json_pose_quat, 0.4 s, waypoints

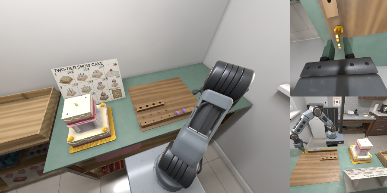R 338 -387 102, 0 0 -100, 100 -1 0, 28. Base. Camera 14 141 683, 63 -21 -75, -32 -95 0
{"arm": {"position": [0.338, -0.387, 0.102], "rotation": [0.002, -0.711, -0.703, 0.000], "gripper": 0.028}, "base": [0.000, 0.000, 0.000]}

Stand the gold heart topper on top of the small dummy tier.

{"arm": {"position": [0.337, -0.387, 0.073], "rotation": [0.002, -0.712, -0.702, -0.001], "gripper": 0.022}}
